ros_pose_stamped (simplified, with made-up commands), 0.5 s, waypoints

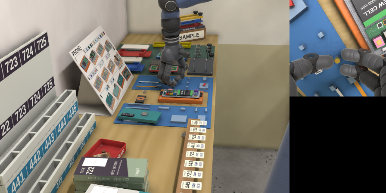R 854 -378 26, -1 -7 -100, 3 100 -7, 11, tips 0 -19 158, 15 15 160, -15 15 160. Camera -144 774 657, 65 -64 -41, -71 -70 -4
pose: {position: {x: 0.8545, y: -0.3784, z: 0.0258}, orientation: {x: -0.013, y: -0.999, z: 0.033, w: 0.002}}
gripper: {position: 0.0109}
thumb: {thumb_x: 0.0000, thumb_y: -0.0186, thumb_z: 0.1579}
index: {index_x: 0.0152, index_y: 0.0146, index_z: 0.1597}
middle: {middle_x: -0.0152, middle_y: 0.0149, middle_z: 0.1600}

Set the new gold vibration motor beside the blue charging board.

pose: {position: {x: 0.8562, y: -0.3792, z: 0.0187}, orientation: {x: -0.012, y: -0.999, z: 0.033, w: 0.001}}
gripper: {position: 0.0099}
thumb: {thumb_x: 0.0000, thumb_y: -0.0172, thumb_z: 0.1587}
index: {index_x: 0.0152, index_y: 0.0160, index_z: 0.1605}
middle: {middle_x: -0.0152, middle_y: 0.0154, middle_z: 0.1607}
